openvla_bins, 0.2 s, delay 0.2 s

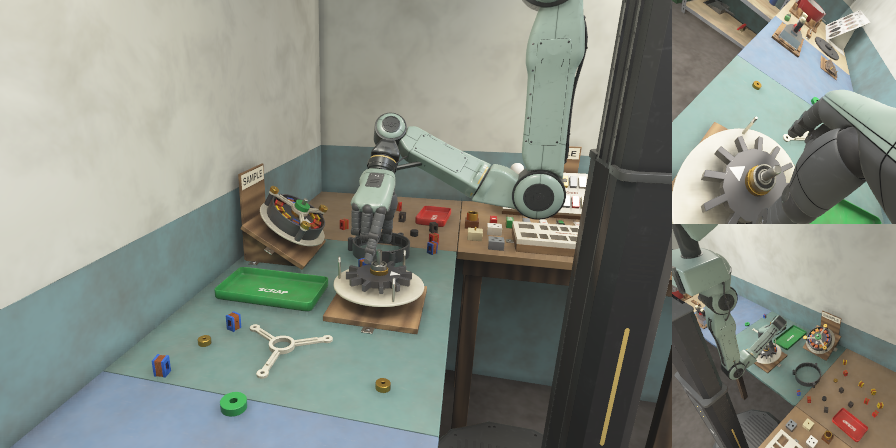R 91 48 1012, -1 95 30, -38 28 -88, 82, tips 19 -13 148, 20 124 149, 8 53 90, -13 49 80. Base. Camera 512, 0 -95 -32

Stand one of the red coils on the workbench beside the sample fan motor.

132 114 151 129 155 137 133 128 134 128 128 122 128 128 128 128 128 128 128 128 128 128
